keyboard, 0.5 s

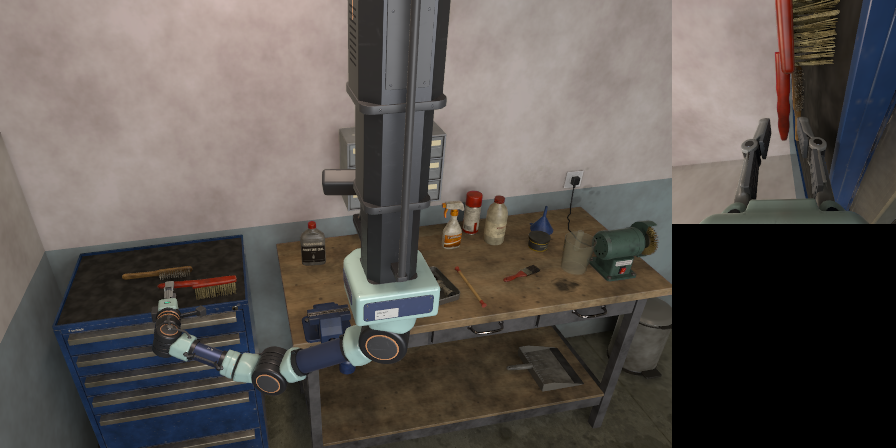R -537 1038 1299, -23 6 97, -3 100 -6, 34. Base. Camera 1146, -1 53 85, 100 2 0

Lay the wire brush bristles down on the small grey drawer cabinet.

> d8 r3 s51 k18 q7 l12
